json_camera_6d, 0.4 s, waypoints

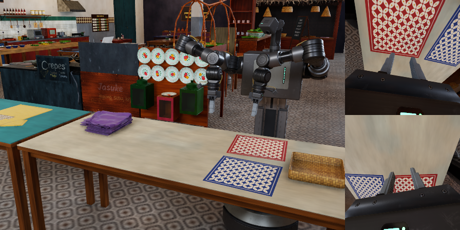R 224 -26 1796, -3 98 19, 25 -18 95, 42. L 448 -10 1737, -14 96 24, -38 17 -91, 42. Base. Camera 689, 0 -96 -29
{"right": {"position": [0.224, -0.026, 1.796], "rotation": [-0.967, -0.076, 0.244, 0.253, -0.176, 0.951], "gripper": 0.042}, "left": {"position": [0.448, -0.010, 1.737], "rotation": [0.916, 0.216, -0.339, -0.377, 0.170, -0.910], "gripper": 0.042}, "base": [0.000, 0.000, 0.000]}

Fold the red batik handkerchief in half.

{"right": {"position": [0.225, -0.026, 1.794], "rotation": [-0.967, -0.077, 0.243, 0.253, -0.176, 0.951], "gripper": 0.042}, "left": {"position": [0.449, -0.009, 1.737], "rotation": [0.919, 0.213, -0.333, -0.371, 0.171, -0.913], "gripper": 0.042}, "base": [0.000, 0.000, -0.017]}
